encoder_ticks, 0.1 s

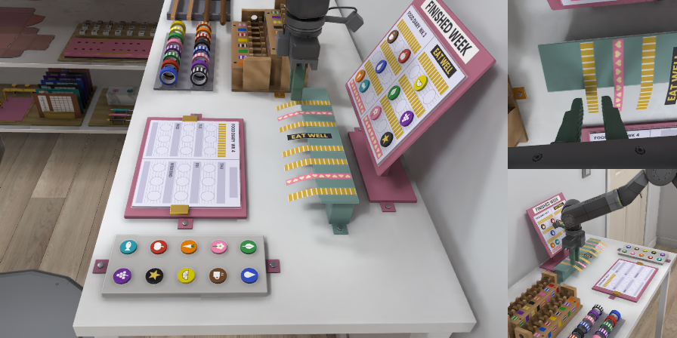R joints -15 61 51 0 68 23, 722 106 99, -1 0 -100, -14 -99 0, 22. Torso joints 479. Camera 482 -629 564, 17 73 -66, 98 -18 5
1881,2747,2630,2049,2817,2309,22,479

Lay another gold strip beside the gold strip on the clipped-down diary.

1881,2758,2632,2049,2804,2310,22,479
